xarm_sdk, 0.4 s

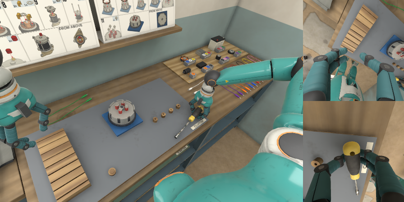R 378 -437 41, -1 0 -100, -99 -15 1, 22, tips 0 -22 145, 12 14 146, -12 20 146. L 479 209 292, 0 0 -100, 50 -87 0, 30, tips 0 24 145, 12 -23 147, -12 -23 147. Base. Camera 130 133 692, 50 -47 -73, -60 -79 9
right.set_servo_cartesian([377.8, -436.8, 41.5, 179.4, 0.1, -81.4])
right.set_gripper_position(146)
right.move_thumb(0.0, -21.7, 145.5)
right.move_index(11.5, 14.3, 146.4)
right.move_middle(-11.5, 19.7, 146.1)
left.set_servo_cartesian([478.6, 208.6, 292.3, -179.9, 0.2, 29.7])
left.set_gripper_position(199)
left.move_thumb(0.0, 23.8, 145.2)
left.move_index(11.5, -22.8, 146.6)
left.move_middle(-11.5, -23.0, 146.8)
base.move(0.0, 0.0, 0.0)

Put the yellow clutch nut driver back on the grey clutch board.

right.set_servo_cartesian([377.9, -436.7, 36.1, 179.4, 0.1, -81.4])
right.set_gripper_position(46)
right.move_thumb(0.0, -18.7, 145.0)
right.move_index(11.5, 10.3, 145.0)
right.move_middle(-11.5, 18.8, 146.0)
left.set_servo_cartesian([478.5, 208.8, 292.2, -179.9, 0.2, 29.7])
left.move_thumb(0.0, 23.9, 145.2)
left.move_index(11.5, -22.2, 146.5)
